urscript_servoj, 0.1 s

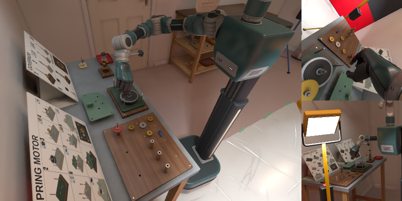R joints 61 56 -65 102 98 -59 -68, 531 -131 135, 33 4 -94, -13 99 0, 12, tips 15 28 124, 16 66 125, 6 43 74, -10 40 66, -22 39 60. Torso joints 769. Base. Camera 658 471 671, -30 -65 -70, -93 36 7
servoj([1.0618, 0.9819, -1.1381, 1.7858, 1.7127, -1.0263, -1.1813])
rq_move(224)
set_thumb([0.015, 0.028, 0.124])
set_index([0.016, 0.066, 0.125])
set_middle([0.006, 0.043, 0.074])
set_ring([-0.010, 0.040, 0.066])
set_little([-0.022, 0.039, 0.060])
set_torso([0.769])
set_base([0.000, 0.000, 0.0000])

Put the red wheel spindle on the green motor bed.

servoj([1.1050, 0.8347, -1.1692, 1.7041, 1.6787, -1.0524, -1.1713])
rq_move(223)
set_index([0.015, 0.066, 0.125])
set_middle([0.006, 0.044, 0.074])
set_little([-0.021, 0.039, 0.060])
set_base([0.000, 0.000, -0.0001])
